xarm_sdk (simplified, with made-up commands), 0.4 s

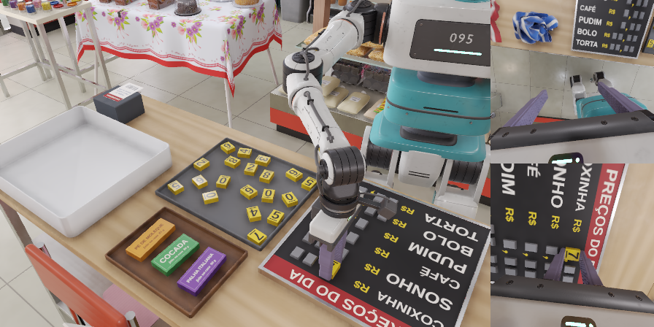R 613 -172 880, 0 0 -100, 97 -25 0, 35. L 263 158 1159, 0 0 -100, 0 -100 0, 128. Base. Camera 1171 -112 1573, -73 -31 -61, -36 93 -5
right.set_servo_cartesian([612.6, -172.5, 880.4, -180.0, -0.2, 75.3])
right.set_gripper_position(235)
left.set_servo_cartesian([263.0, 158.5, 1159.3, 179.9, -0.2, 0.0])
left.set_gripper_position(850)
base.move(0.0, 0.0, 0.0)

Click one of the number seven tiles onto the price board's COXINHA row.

right.set_servo_cartesian([612.9, -173.5, 873.3, -179.8, -0.2, 75.3])
right.set_gripper_position(163)
left.set_servo_cartesian([266.3, 157.7, 1158.7, 179.9, 0.0, 0.0])
base.move(0.1, 0.0, 0.0)
